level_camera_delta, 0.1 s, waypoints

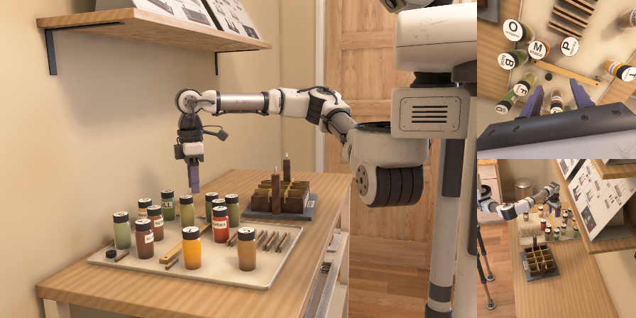R -129 271 1042, 1 100 0, 23 0 -97, 52. Base. Camera 422, -1 19 98, 100 4 0

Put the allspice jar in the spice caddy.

R478498477500495500500 B500500500
